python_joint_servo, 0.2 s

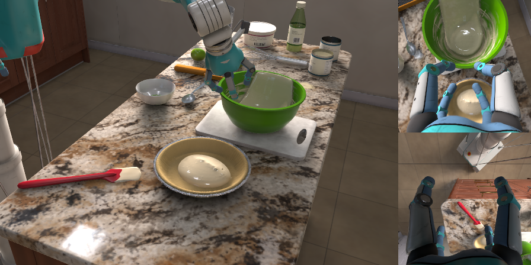R joints 90 16 -64 95 90 -99 6, 351 44 231, 0 0 -100, 0 100 0, 126, tips 0 -73 123, 72 0 123, 0 72 123, -72 0 123. L joints 58 70 -52 68 -118 107 77, 467 602 177, -22 42 -88, 36 87 32, 50, tips 0 32 124, 31 0 123, 0 -32 123, -31 0 123. Torso joints 577. Camera 1230 194 598, -77 33 -54, 38 93 3
right.servo_j([1.569, 0.281, -1.116, 1.661, 1.576, -1.726, 0.107])
right.gripper.move(0.126)
right.move_thumb(0.000, -0.073, 0.123)
right.move_index(0.072, 0.000, 0.123)
right.move_middle(0.000, 0.072, 0.123)
right.move_ring(-0.072, 0.000, 0.123)
left.servo_j([1.017, 1.214, -0.913, 1.186, -2.058, 1.864, 1.339])
left.gripper.move(0.050)
left.move_thumb(0.000, 0.032, 0.124)
left.move_index(0.031, 0.000, 0.123)
left.move_middle(0.000, -0.032, 0.123)
left.move_ring(-0.031, 0.000, 0.123)
torso.move(0.577)

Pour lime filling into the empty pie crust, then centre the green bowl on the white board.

left.servo_j([1.004, 1.160, -0.931, 1.049, -2.083, 1.805, 1.347])
left.gripper.move(0.051)
